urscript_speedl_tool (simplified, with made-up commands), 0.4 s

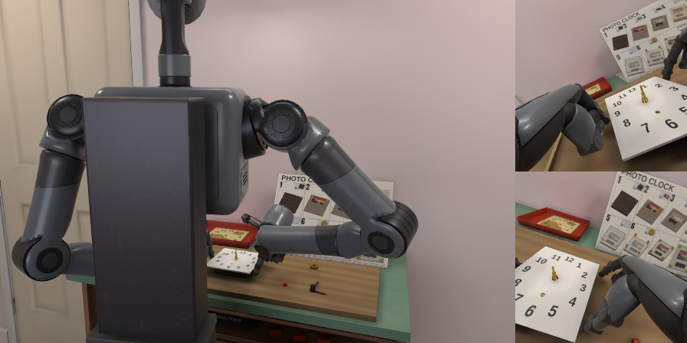R 26 538 1178, -32 94 11, 44 5 90, 58, tips 16 -4 123, 28 97 125, 6 44 74, -13 40 66. L -148 539 1239, 33 91 23, -25 32 -91, 0, tips 23 -44 81, 24 -50 125, 6 -44 75, -13 -40 66. Base. Camera 1406, 0 21 98, 100 -1 0

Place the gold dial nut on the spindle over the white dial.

right: speedl(in_tool([0.007, -0.003, -0.023, 0.00, 0.00, 0.00]), a=5)
right: rq_move(123)
right: set_thumb([0.000, 0.022, 0.000])
right: set_index([-0.004, -0.022, 0.000])
right: set_middle([0.000, 0.000, 0.003])
right: set_ring([0.000, 0.000, 0.000])
left: speedl(in_tool([0.006, -0.008, -0.020, 0.00, 0.00, 0.00]), a=5)
left: rq_move(255)
left: set_thumb([0.000, 0.000, 0.000])
left: set_index([0.000, 0.018, -0.004])
left: set_middle([0.000, 0.000, 0.000])
left: set_ring([0.000, 0.000, 0.000])
set_base([0.000, 0.000, 0.000])
